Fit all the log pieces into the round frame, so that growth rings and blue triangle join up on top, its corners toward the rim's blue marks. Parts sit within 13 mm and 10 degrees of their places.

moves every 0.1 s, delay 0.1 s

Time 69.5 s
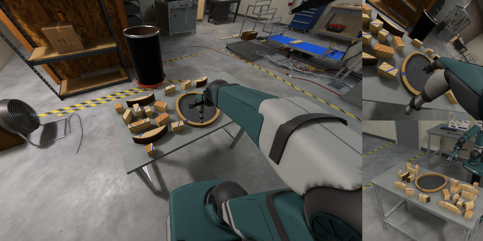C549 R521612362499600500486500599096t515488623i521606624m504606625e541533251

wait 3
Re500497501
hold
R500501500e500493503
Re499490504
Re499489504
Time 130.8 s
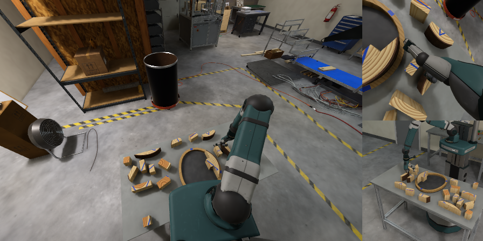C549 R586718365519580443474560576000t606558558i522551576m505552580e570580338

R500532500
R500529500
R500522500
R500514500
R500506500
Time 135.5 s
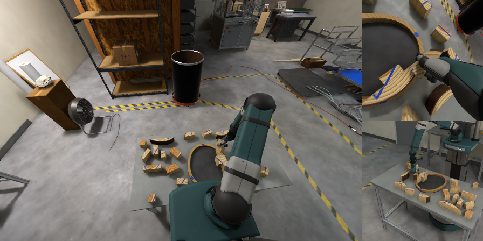C549 R586716363519580443474560576000t566584580i523552577m505552580e570577336

hold
hold
hold
R495500490500513500500
R489499479500527500500
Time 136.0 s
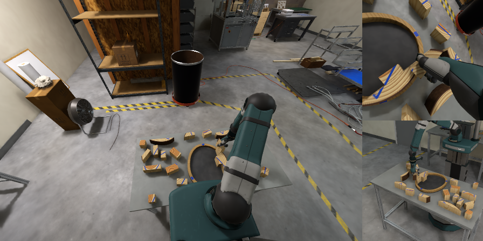C549 R586716363519580443474560576000t566584579i523552577m505552580e570577336

R483498472500538500500
R478498470500545500500
R475499471500547500500
R474499473500548500500
R473499477500549500500
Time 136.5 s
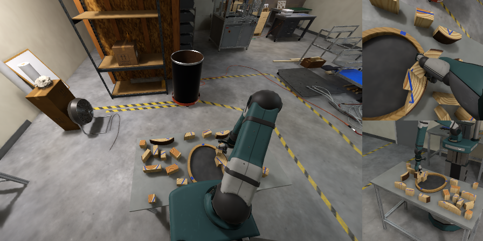C549 R574715349477580444530560574000t566584579i523552577m505552580e570571333

R472499480500549500500
R473498484500548500500
R475499486499548500500
R478499489499548500500
R480499492500547500500
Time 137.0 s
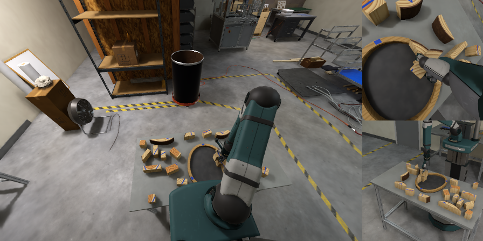C549 R559715340442580484577560521000t566584579i523552577m505552580e565567332

R483499495500547500500
R486499496500547500500
R490498497500547500500
R494498498500548500500
R498499498500548500500
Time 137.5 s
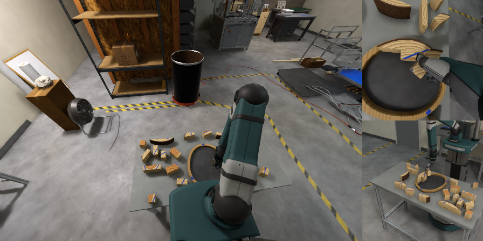C549 R551714339451580535565560453000t566584579i523552577m505552580e556566334

R501500497500546500500
R503501497500536500500
R503502498500524500500
R502502499500513500500
R501501500500505500500
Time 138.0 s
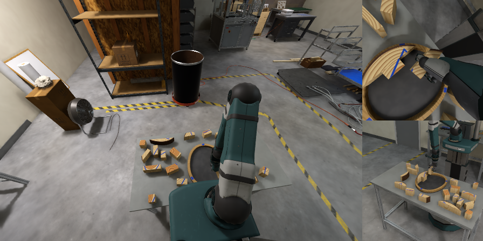C549 R552714339487580559517560422000t566584579i523552577m505552580e552567336

hold
hold
R501503500500501500500
R502507500500503500500
R501514500
